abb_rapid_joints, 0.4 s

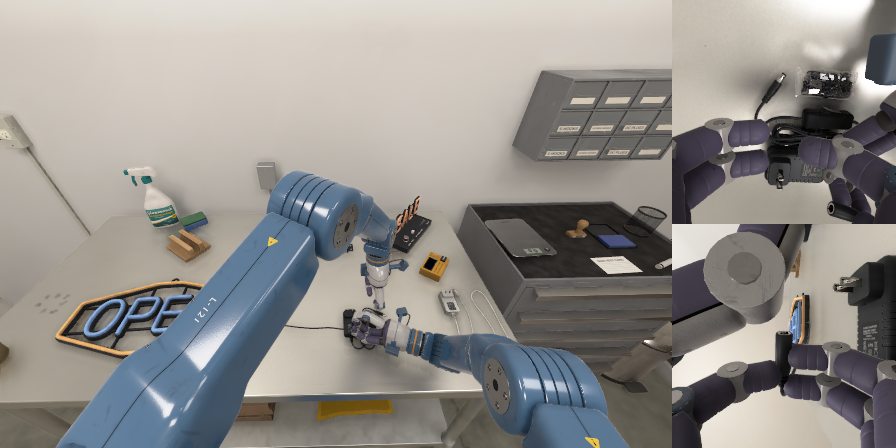R joints 88 -22 58 103 -79 22, 536 202 965, -9 100 -4, 10 -3 -99, 2, tips 0 -10 128, 12 10 130, -12 7 130. L joints 117 -5 70 8 -49 32, 629 173 960, -7 -6 -100, -83 -54 9, 19, tips 0 18 129, 12 -17 130, -12 -18 130. Torso joints 821. Camera 158 41 1597, 70 38 -61, 47 -88 -1
T_ROB_R: MoveAbsJ [88.2,-22.1,58.3,103.4,-79.1,22.2], vmax, fine, tool0;
T_ROB_R: g_MoveTo 2.0;
T_ROB_R: Set_thumb [0.0,-10.4,128.2];
T_ROB_R: Set_index [11.5,10.4,130.2];
T_ROB_R: Set_middle [-11.5,6.8,130.5];
T_ROB_L: MoveAbsJ [116.8,-4.7,70.1,7.8,-49.3,32.1], vmax, fine, tool0;
T_ROB_L: g_MoveTo 18.7;
T_ROB_L: Set_thumb [0.0,18.3,129.1];
T_ROB_L: Set_index [11.5,-17.5,130.2];
T_ROB_L: Set_middle [-11.5,-17.7,130.1];
Set_torso [821.3];

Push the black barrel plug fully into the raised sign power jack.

T_ROB_R: MoveAbsJ [88.2,-22.0,58.2,103.3,-79.2,22.3], vmax, fine, tool0;
T_ROB_R: g_MoveTo 0.0;
T_ROB_R: Set_thumb [0.0,4.7,117.5];
T_ROB_R: Set_index [11.5,-3.5,122.0];
T_ROB_R: Set_middle [-11.5,-7.2,121.6];
T_ROB_L: MoveAbsJ [113.0,-5.7,63.5,5.3,-52.7,18.9], vmax, fine, tool0;
T_ROB_L: g_MoveTo 19.0;
T_ROB_L: Set_thumb [0.0,18.2,129.2];
T_ROB_L: Set_middle [-11.5,-18.5,130.2];
